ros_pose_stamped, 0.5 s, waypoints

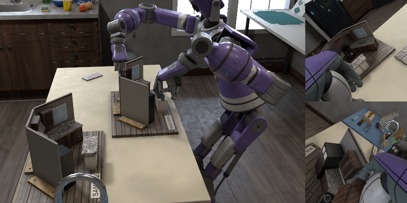R 484 0 201, -1 1 -100, 0 100 1, 37, tips 15 11 124, 15 82 126, 6 45 63, -10 43 56. L 344 430 287, 0 0 -100, -98 17 0, 21, tips 14 -29 124, 24 -65 125, 7 -65 126, -10 -40 66. Base. Camera 540 1555 831, -11 -89 -44, -99 12 1
right_pose: {position: {x: 0.4838, y: -0.0004, z: 0.2014}, orientation: {x: 0.002, y: -1.000, z: -0.004, w: 0.005}}
right_gripper: {position: 0.0368}
right_thumb: {thumb_x: 0.0149, thumb_y: 0.0113, thumb_z: 0.1244}
right_index: {index_x: 0.0154, index_y: 0.0816, index_z: 0.1256}
right_middle: {middle_x: 0.0063, middle_y: 0.0446, middle_z: 0.0630}
right_ring: {ring_x: -0.0099, ring_y: 0.0425, ring_z: 0.0560}
left_pose: {position: {x: 0.3444, y: 0.4300, z: 0.2873}, orientation: {x: -0.643, y: 0.766, z: 0.001, w: 0.000}}
left_gripper: {position: 0.0209}
left_thumb: {thumb_x: 0.0145, thumb_y: -0.0287, thumb_z: 0.1244}
left_index: {index_x: 0.0240, index_y: -0.0646, index_z: 0.1250}
left_middle: {middle_x: 0.0067, middle_y: -0.0646, middle_z: 0.1256}
left_ring: {ring_x: -0.0099, ring_y: -0.0402, ring_z: 0.0658}
base: {forward: 0.0000, left: 0.0000, turn_left: 0.000}

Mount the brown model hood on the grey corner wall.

right_pose: {position: {x: 0.4836, y: -0.0005, z: 0.2308}, orientation: {x: -0.001, y: -1.000, z: -0.006, w: 0.003}}
right_gripper: {position: 0.0485}
right_thumb: {thumb_x: 0.0148, thumb_y: 0.0030, thumb_z: 0.1244}
right_index: {index_x: 0.0153, index_y: 0.0899, index_z: 0.1256}
right_middle: {middle_x: 0.0063, middle_y: 0.0441, middle_z: 0.0692}
right_ring: {ring_x: -0.0099, ring_y: 0.0409, ring_z: 0.0616}
left_pose: {position: {x: 0.3446, y: 0.4303, z: 0.2873}, orientation: {x: -0.643, y: 0.766, z: 0.001, w: 0.000}}
left_gripper: {position: 0.0211}
left_thumb: {thumb_x: 0.0146, thumb_y: -0.0283, thumb_z: 0.1243}
left_index: {index_x: 0.0240, index_y: -0.0649, index_z: 0.1259}
left_middle: {middle_x: 0.0066, middle_y: -0.0646, middle_z: 0.1255}
left_ring: {ring_x: -0.0099, ring_y: -0.0398, ring_z: 0.0653}
base: {forward: 0.0005, left: 0.0000, turn_left: 0.000}
